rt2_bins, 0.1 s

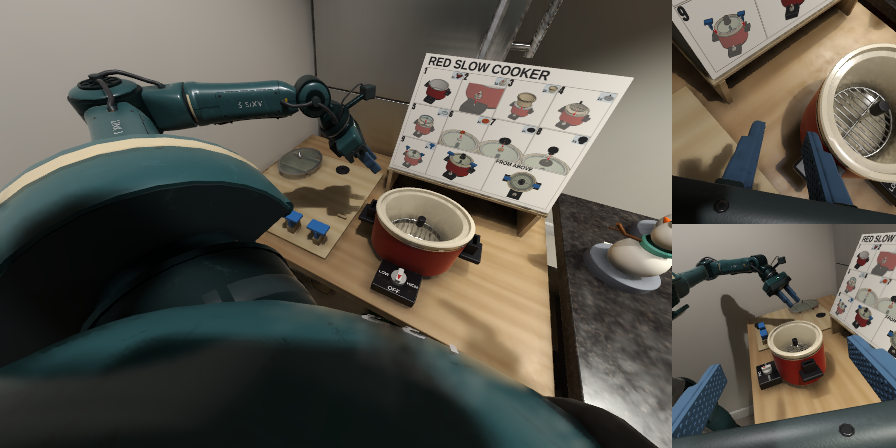R 521 -168 341, -17 97 -18, 99 17 0, 110. L 454 368 193, 57 -34 -75, -54 -84 -3, 35. Base. Head 50 49. Camera 79 60 505, 42 51 -75, 77 -64 0

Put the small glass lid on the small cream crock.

0 128 128 128 128 128 128 0 127 145 128 126 125 142 174 128 128 128 128 128
